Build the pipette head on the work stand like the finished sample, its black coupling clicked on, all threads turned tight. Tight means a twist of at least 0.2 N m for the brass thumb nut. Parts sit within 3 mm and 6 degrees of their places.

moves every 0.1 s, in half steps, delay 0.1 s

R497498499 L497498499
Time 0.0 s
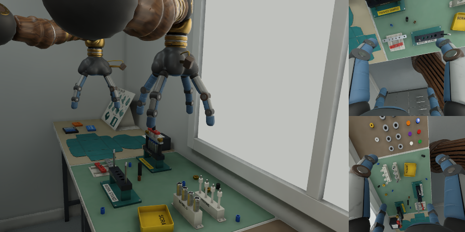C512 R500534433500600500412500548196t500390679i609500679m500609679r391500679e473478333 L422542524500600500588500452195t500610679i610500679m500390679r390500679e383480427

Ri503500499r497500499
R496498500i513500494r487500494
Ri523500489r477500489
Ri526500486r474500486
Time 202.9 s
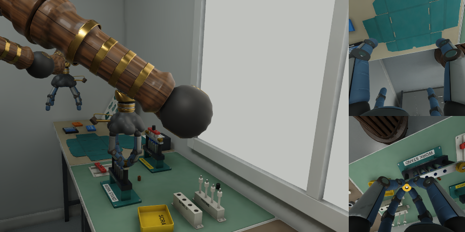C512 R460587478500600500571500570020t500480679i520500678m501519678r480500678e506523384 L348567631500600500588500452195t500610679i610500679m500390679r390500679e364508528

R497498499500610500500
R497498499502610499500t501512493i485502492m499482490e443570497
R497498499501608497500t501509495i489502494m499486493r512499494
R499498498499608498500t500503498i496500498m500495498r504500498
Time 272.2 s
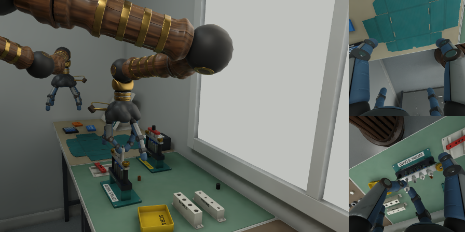C512 R456579486500600500568500574009t500486677i616500677m500514678r384500677e517491404 L348567631500600500588500452195t500610679i610500679m500390679r390500679e364507528

R497536499
R499532498
R497518499
hold
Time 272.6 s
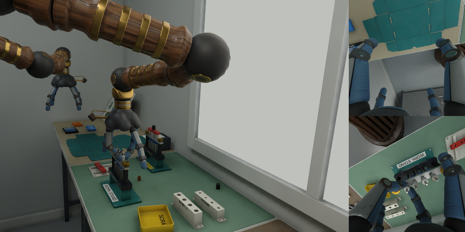C512 R456586487500600500568500574008t500486677i615500677m500514678r384500677e516495404 L348567631500600500588500452195t500610679i610500679m500390679r390500679e364507528

hold
hold
R499504498t500517490m500474483
R499500498t500506497m500490495
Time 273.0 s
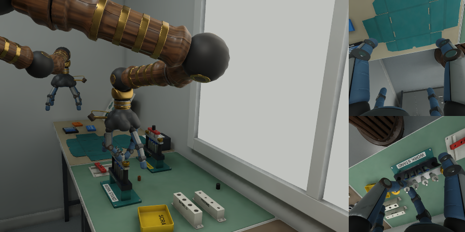C512 R456586487500600500568500574008t500486677i615500677m500514678r384500677e516495404 L348567631500600500588500452195t500610679i610500679m500390679r390500679e363507528

R499500498t500499500m500501500
Re500496506
Rt500498499m500501499
R497496499t500501499m500499499
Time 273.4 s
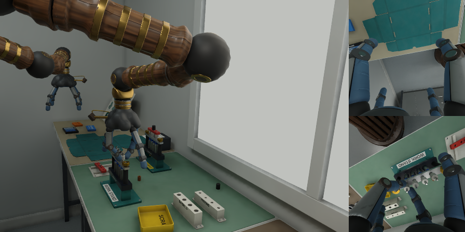C512 R456586486500600500568500574013t500484678i615500677m500516678r384500677e516495404 L348567631500600500588500452195t500610679i610500679m500390679r390500679e364508528

R496472500t500498500m500502500
R494448502500496500500t500490500i513500493m500510500r488500494
R487436516500486500500t500481501i517500491m500518500r483500491
R477436533500478500500t500480501i521500487m500520500r483500490e500460552
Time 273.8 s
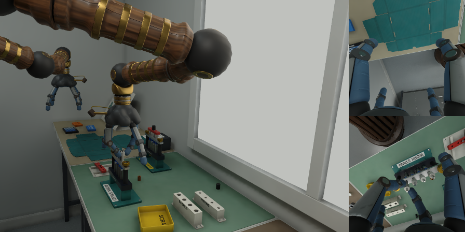C512 R456581487500600500567500574018t500481677i618500676m500519678r382500676e517492404 L348567631500600500588500452195t500610679i610500679m500390679r390500679e364508528

R468454548500470500500t500482501i516500489m500519501r484500489e492466570
R464476556500464500500t500484501i513500490m500518501r486500490e482482578
R463492558500462500500t500483501i509500493m500518501r489500492e478492578
R462500556500464500500t500482500i506500495m500519500r494500495e476494574
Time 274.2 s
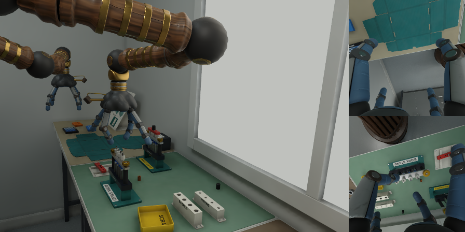C512 R449571498500600500546500589071t500454679i642500661m500544679r358500661e515485421 L348567631500600500588500452195t500610679i610500679m500390679r390500679e364508528

R462506556500464500500t500482500m500519500
R462510554502464499500t500485500m500517500
R464514554503464501500t500491500i501500499m500511500r497500497
R464518556501462502500
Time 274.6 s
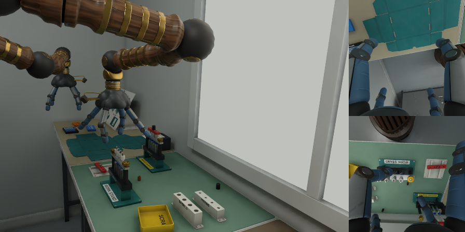C512 R442572509500600499522501597109t500435679i645500659m500564679r357500660e510484433 L348567631500600500588500452195t500610679i610500679m500390679r390500679e364508528

R464520556500462500500e464504564
R464524556502464499500i502500498e461504563
R464528556502464499500e459508560
R464532554502464499500e456516557
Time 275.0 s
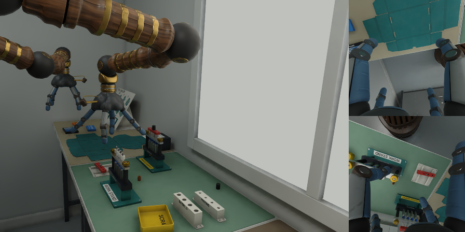C512 R434577522500600499493501600119t500431679i644500659m500569679r356500660e502485446 L348567631500600500588500452195t500610679i610500679m500390679r390500679e364508528

R464540554502464499500e455520553
R465550553503464501500i503500497e450526553
R465566553503464501500e445534550
R468580550502468499500e441542546
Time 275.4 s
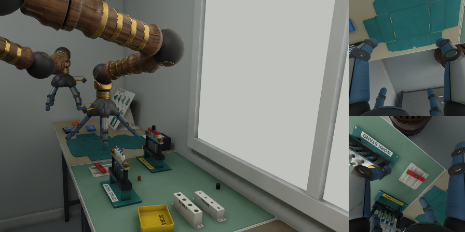C512 R426586534500600499466501594119t500431679i644500660m500569679r356500660e492489458 L348567631500600500588500452195t500610679i610500679m500390679r390500679e364508528

R475592538502474499500e443550536
R482596525504482498500e450554525
R489582511504490500500e465548510
R497560503503496501500e476536503
